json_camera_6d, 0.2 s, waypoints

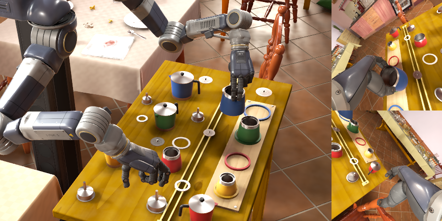R -56 184 1346, 0 81 59, 99 -8 11, 73, tips 15 2 125, 24 91 125, 6 91 125, -10 40 66, -22 39 59. L 232 -67 1751, 0 81 59, -3 -59 81, 63, tips 15 -8 124, 24 -86 125, 6 -86 125, -10 -42 56, -22 -42 51. Base. Camera 1159, 0 -81 -59
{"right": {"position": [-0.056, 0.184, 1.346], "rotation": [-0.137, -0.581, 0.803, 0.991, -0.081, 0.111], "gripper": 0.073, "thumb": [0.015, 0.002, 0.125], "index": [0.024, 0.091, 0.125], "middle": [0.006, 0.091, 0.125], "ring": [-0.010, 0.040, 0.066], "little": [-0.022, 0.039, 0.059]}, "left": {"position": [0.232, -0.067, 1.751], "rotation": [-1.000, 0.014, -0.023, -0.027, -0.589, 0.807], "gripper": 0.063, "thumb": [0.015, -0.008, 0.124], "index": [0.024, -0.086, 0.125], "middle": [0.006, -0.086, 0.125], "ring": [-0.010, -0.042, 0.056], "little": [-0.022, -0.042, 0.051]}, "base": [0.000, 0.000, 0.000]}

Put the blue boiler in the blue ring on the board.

{"right": {"position": [-0.057, 0.184, 1.346], "rotation": [-0.137, -0.581, 0.803, 0.991, -0.081, 0.111], "gripper": 0.074, "thumb": [0.015, 0.002, 0.125], "index": [0.024, 0.091, 0.125], "middle": [0.006, 0.091, 0.125], "ring": [-0.010, 0.040, 0.066], "little": [-0.021, 0.039, 0.059]}, "left": {"position": [0.314, -0.112, 1.823], "rotation": [-0.990, 0.084, -0.112, -0.140, -0.582, 0.801], "gripper": 0.049, "thumb": [0.018, -0.041, 0.118], "index": [0.022, -0.068, 0.123], "middle": [0.006, -0.071, 0.123], "ring": [-0.011, -0.042, 0.057], "little": [-0.021, -0.040, 0.052]}, "base": [0.000, 0.000, 0.000]}
